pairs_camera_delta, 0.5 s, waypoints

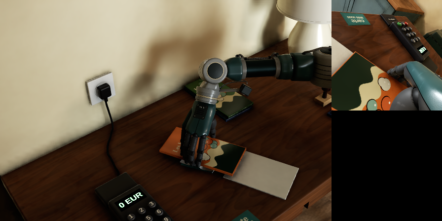R 109 109 1196, 8 79 61, -45 57 -68, 96, tips 15 -15 122, 21 106 124, 4 106 125, -12 106 121, -28 99 105. Camera 1758, -6 -78 -62

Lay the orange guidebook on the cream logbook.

position x=+0 y=-8 z=-7 grip=-4 thumb thumb_x=+0 thumb_y=+11 thumb_z=+3 index index_x=+0 index_y=-4 index_z=+1 middle middle_x=+0 middle_y=-2 middle_z=+0 ring ring_x=+0 ring_y=-2 ring_z=+1 little little_x=+0 little_y=+2 little_z=-1
